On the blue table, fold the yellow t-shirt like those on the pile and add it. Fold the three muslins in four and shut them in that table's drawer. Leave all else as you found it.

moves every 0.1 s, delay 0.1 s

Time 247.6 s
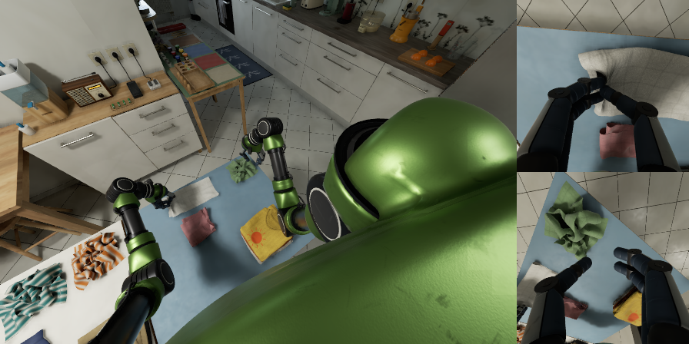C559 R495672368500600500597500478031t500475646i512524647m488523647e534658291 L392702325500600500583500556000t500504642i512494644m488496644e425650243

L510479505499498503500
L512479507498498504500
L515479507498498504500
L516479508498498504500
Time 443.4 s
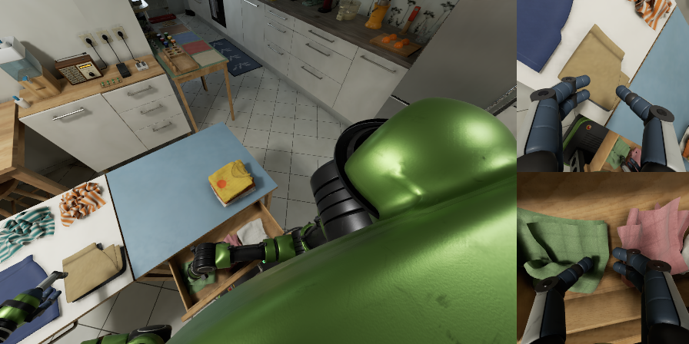C558 R450716265507599515581486557028t500477646i512522647m488522647e546657276 L344664247472585544539468586037t500528645i512474647m488474646e433655211

R502473500499499504500
R503472500499500504500
R502473501499500505500
R502476501498500505500
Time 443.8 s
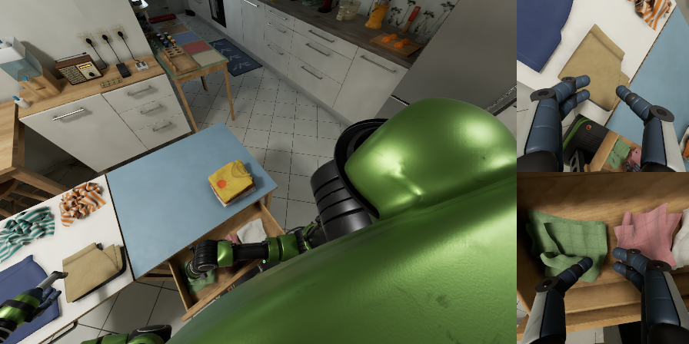C558 R450708265502599514581490558028t500477646i512522647m488522647e549656277 L344664247472585544539468586037t500528645i512474647m488474646e433655211

R502481501498499504500
R502488500499500503500
hold
R501497500500500501500
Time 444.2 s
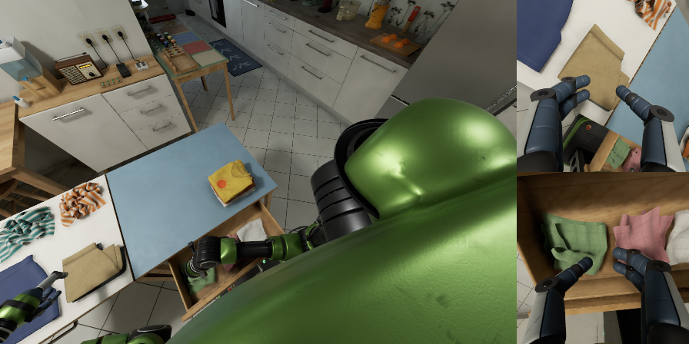C558 R450701266497599512581495558028t500477646i512522647m488522647e551656277 L344664247472585544539468586037t500528645i512474647m488474646e433655211

hold
hold
hold
R495502498500499505500t500502499i500498499m500498499
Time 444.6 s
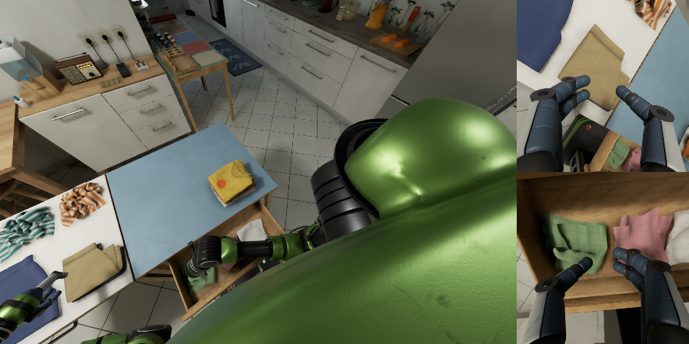C558 R450701266496599512581496558028t500477646i512522647m488522647e552656277 L344664247472585544539468586037t500528645i512474647m488474646e433655211

R487505496500498509500t500506499i500495499m500495499
R479509494500498513500t500501500i500499500m500499500
R473511493500498514500t500504499i500497499m500497499
R469513493500497514500t500502501i500498501m500498501
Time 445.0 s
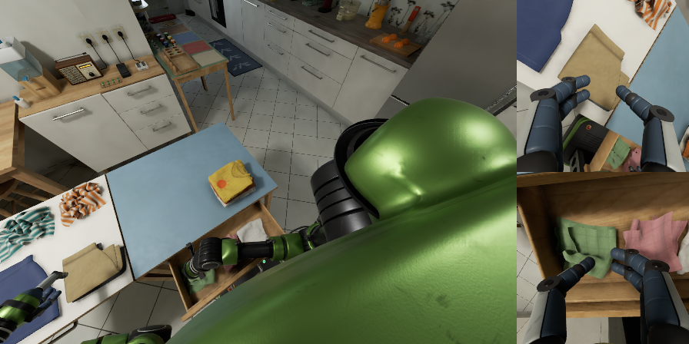C558 R445703264487598512580504559023t500480645i512519646m488519646e552656277 L344664247472585544539468586037t500528645i512474647m488474646e433655211

R468514492500497514500t500501500i500499500m500499500
R471515492500497515500t500505498i500496499m500496499
R476516492500498514500t500502500i500498500m500499500
R482518494501498511500t500503500i500498500m500498500
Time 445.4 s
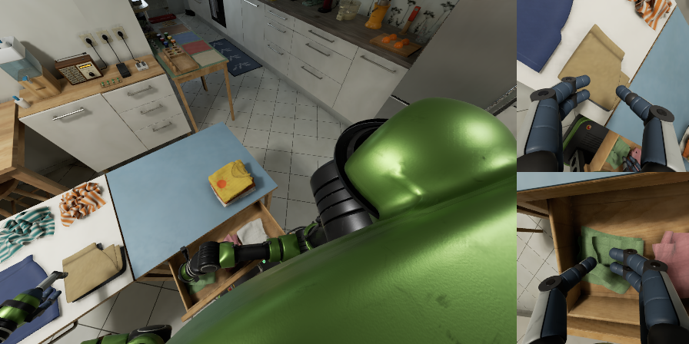C558 R434707262471595511577516562016t500483644i512517646m488516646e550656277 L344664247472585544539468586037t500528645i512474647m488474646e433655211

R486520494501499508500t500500502i500499501m500499501
R489523495501499505500t500501500i500498500m500498500
R491524495500499504500t500506498i500495499m500495499
R493521496500499503500t500502500i500499500m500499500
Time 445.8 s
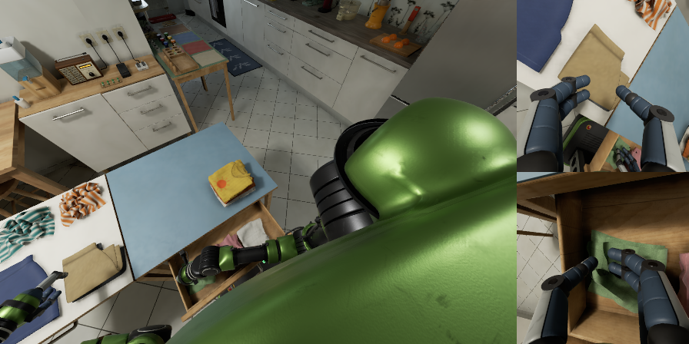C558 R428714260463592512574522563013t500485645i512515646m488515646e548657277 L344664247472585544539468586037t500528645i512474647m488474646e433655211

R496517497t500505499i500497499m500496499
R499510495499500501500t500499500i500499500m500499500
R502505493497500500500t500504499i500496499m500496499
R506501489496500498500t500497501i500501501m500501501
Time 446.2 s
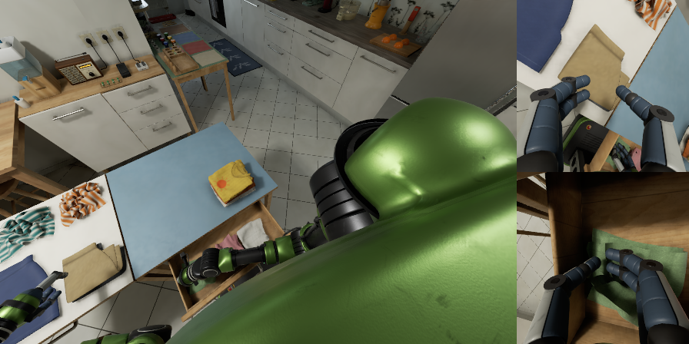C558 R427720259461591511574524563007t500488644i512512646m488512646e546657277 L344664247472585544539468586037t500528645i512474647m488474646e433655211

R509500486495500497500
R511500484495500497500i500502501
R512500483495500497500
R513500483495500497500
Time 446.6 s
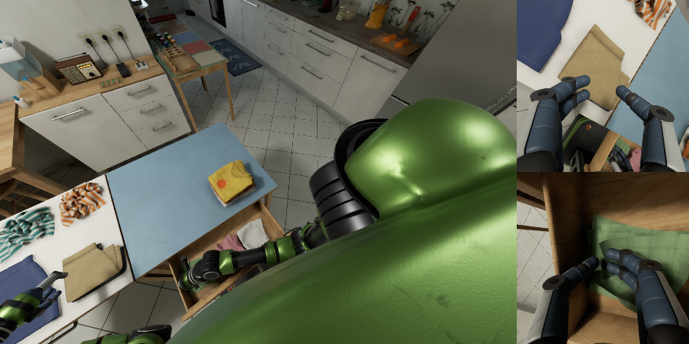C558 R429720254464593506574525562009t500486645i512513646m488512647e546657277 L344664247472585544539468586037t500528645i512474647m488474646e433655211

R513500483495500497500
R513500482495500497500
R513500481495500497500
R512500482495500497500
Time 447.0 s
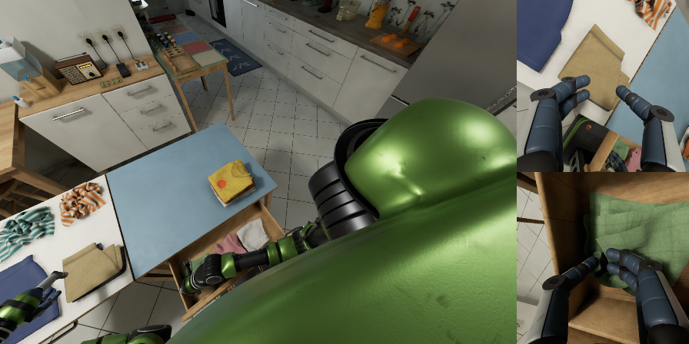C558 R433720248467594501575526561010t500486645i512513646m488513647e548657277 L344664247472585544539468586037t500528645i512474647m488474646e433655211

R512500484495500497500
R510500487495500497500
R508499491496500498500
R507495496497500498500
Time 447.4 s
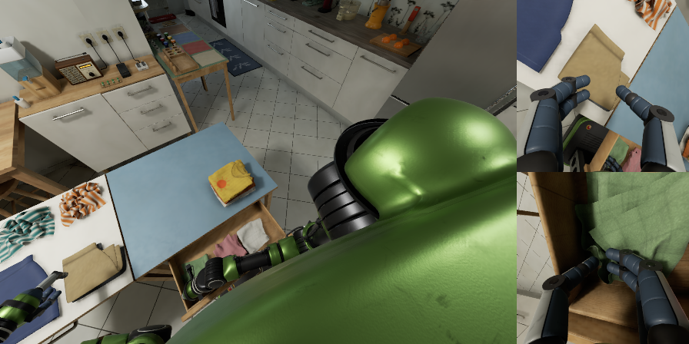C558 R437721243471595496576526559010t500486645i512513646m488513647e549656278 L344664247472585544539468586037t500528645i512474647m488474646e433655211

R507489501499500498500
R508481504500500498500
R509474506500500498500
R509474507500500498500
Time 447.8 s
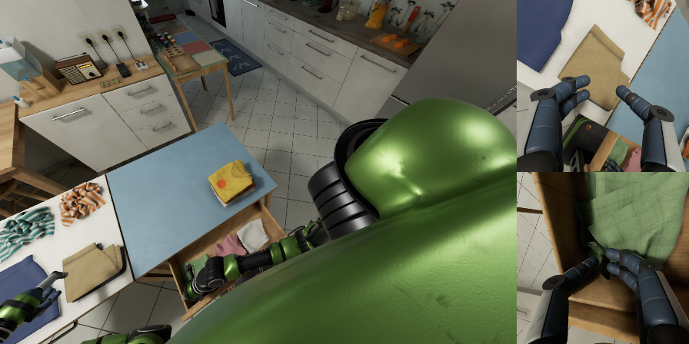C558 R438718243472596494577526559010t500486645i512513646m488513647e550656278 L344664247472585544539468586037t500528645i512474647m488474646e433655211

R508476506500500498500
R506484504
hold
hold
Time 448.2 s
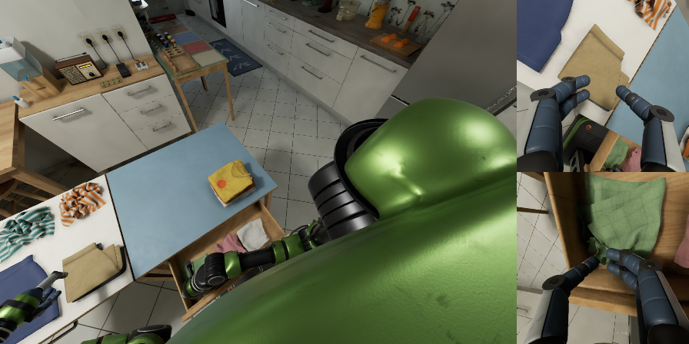C558 R441710245475597494577524559010t500486645i512513646m488513647e553656279 L344664247472585544539468586037t500528645i512474647m488474646e433655211

hold
hold
R500504500499500501500
R499509500498500503500
R498515500497500504500
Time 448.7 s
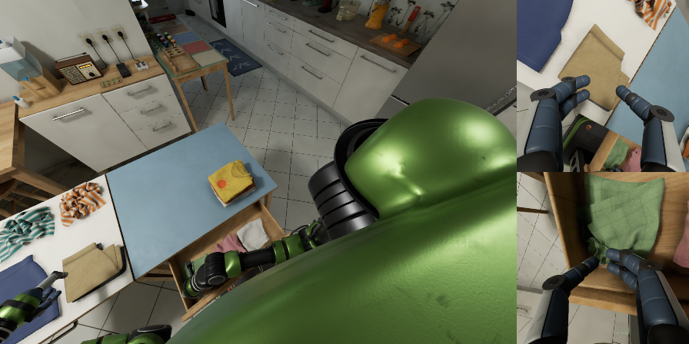C558 R441710245474596494577524559010t500486645i512513646m488513647e553656279 L344664247472585544539468586037t500528645i512474647m488474646e433655211

R497519500497499505500
R496520499497499505500
R496520500497499505500
R496517500496500505500
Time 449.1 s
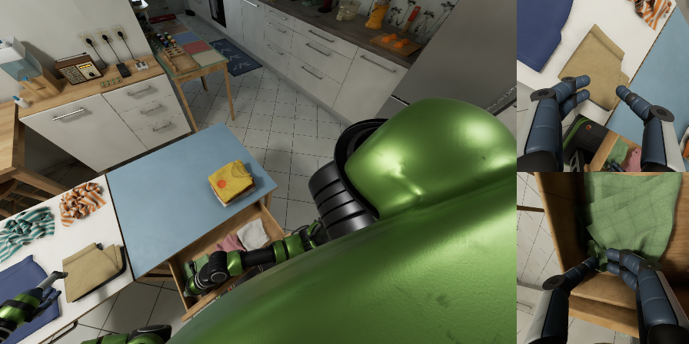C558 R439716245470595490575530558010t500486645i512513646m488513647e553656279 L344664247472585544539468586037t500528645i512474647m488474646e433655211

R497513501496500505500
R497507502498500505500
R497503504501500504500
R495500506503500503500
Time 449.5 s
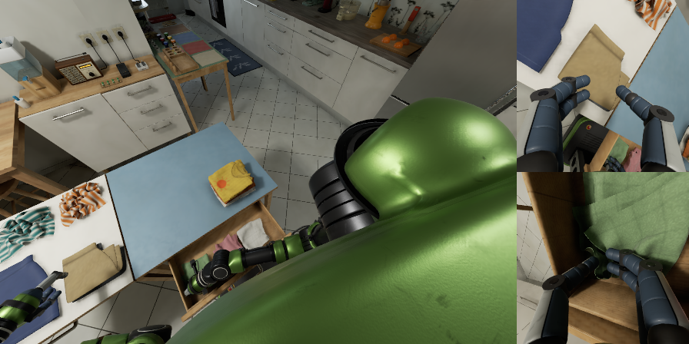C558 R438720245465593487573536557010t500486645i512513646m488513647e553656278 L344664247472585544539468586037t500528645i512474647m488474646e433655211

R494500509503500502500
R493500510503500502500
R493500511503500502500
R493500511503500502500
